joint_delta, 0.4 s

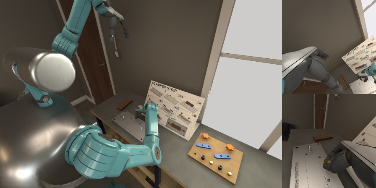R joints 40 11 -35 81 56 -67 3, 499 7 74, -30 39 -87, 80 60 0, 3, tips 15 35 124, 17 60 125, 7 45 62. L joints 134 -1 -57 49 68 -115 46, 480 31 640, 0 0 -100, -100 0 0, 96, tips 15 12 123, 21 -106 124, 4 -106 125. Torso joints 347. Base. Camera -19 -474 760, 64 52 -56, 58 -81 -7

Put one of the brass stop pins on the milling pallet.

R518437496358610580470497t503516494i502485494m500500500 L501499500499500500500500
